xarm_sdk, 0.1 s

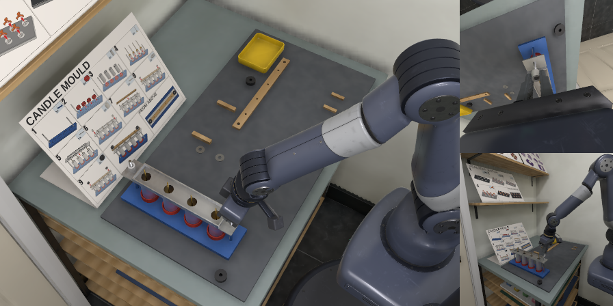R 409 228 166, 25 3 -97, -13 99 0, 16. Base. Camera 102 642 1166, 34 -44 -83, -79 -62 1
arm.set_servo_cartesian([408.6, 228.4, 166.1, 180.0, 14.8, -172.8])
arm.set_gripper_position(124)
base.move(0.0, 0.0, 0.0)

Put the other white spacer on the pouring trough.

arm.set_servo_cartesian([408.7, 228.2, 162.7, 179.9, 14.8, -172.8])
arm.set_gripper_position(87)
base.move(0.0, -0.1, 0.0)
